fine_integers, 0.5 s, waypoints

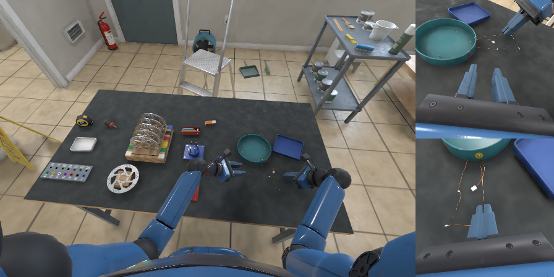R 477 -353 825, 40 41 -82, 71 -70 0, 2. L 479 -127 876, 26 -81 -53, -95 -31 0, 30. Base. Camera 104 3 1611, 59 2 -81, 4 -100 0
47733,-35299,82526,-25802,-10742,-8115,192,47853,-12716,87602,18888,-13758,10493,3021,0,0,0

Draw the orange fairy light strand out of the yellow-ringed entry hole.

47712,-35312,82532,-25809,-10748,-8114,0,47846,-12721,87606,18888,-13758,10493,3021,15,15,3
